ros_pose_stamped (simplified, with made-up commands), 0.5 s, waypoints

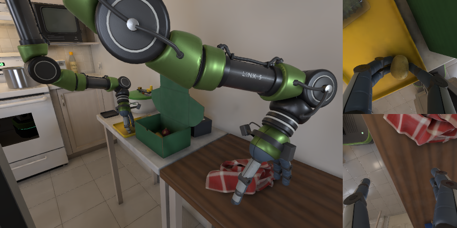R 569 -399 125, 0 0 -100, 100 0 0, 126, tips 0 -75 146, 12 74 147, -12 74 147. L 404 265 22, 13 -4 -99, -37 -93 -1, 30, tips 0 24 145, 12 -22 146, -12 -23 146. Base. Camera 250 -603 436, 39 85 -36, 91 -42 -2
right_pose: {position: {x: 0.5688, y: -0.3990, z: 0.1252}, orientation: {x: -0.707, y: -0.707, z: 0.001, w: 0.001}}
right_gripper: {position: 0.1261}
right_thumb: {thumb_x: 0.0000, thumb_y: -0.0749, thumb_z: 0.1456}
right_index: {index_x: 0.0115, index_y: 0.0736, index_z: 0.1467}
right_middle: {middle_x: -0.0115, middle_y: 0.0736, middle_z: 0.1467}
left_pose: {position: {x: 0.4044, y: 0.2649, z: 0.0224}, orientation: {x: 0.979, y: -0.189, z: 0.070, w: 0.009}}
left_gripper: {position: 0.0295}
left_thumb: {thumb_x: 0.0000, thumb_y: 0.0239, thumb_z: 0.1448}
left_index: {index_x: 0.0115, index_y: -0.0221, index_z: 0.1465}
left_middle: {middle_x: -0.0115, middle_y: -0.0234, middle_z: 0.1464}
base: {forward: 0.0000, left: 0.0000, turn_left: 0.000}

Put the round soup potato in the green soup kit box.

right_pose: {position: {x: 0.5685, y: -0.3995, z: 0.1250}, orientation: {x: -0.707, y: -0.707, z: 0.000, w: 0.001}}
left_pose: {position: {x: 0.4119, y: 0.2580, z: 0.0959}, orientation: {x: 0.987, y: -0.145, z: 0.064, w: 0.012}}
left_gripper: {position: 0.0150}
left_thumb: {thumb_x: 0.0000, thumb_y: 0.0167, thumb_z: 0.1427}
left_index: {index_x: 0.0115, index_y: -0.0152, index_z: 0.1446}
left_middle: {middle_x: -0.0115, middle_y: -0.0155, middle_z: 0.1445}
base: {forward: -0.0003, left: 0.0000, turn_left: -0.001}
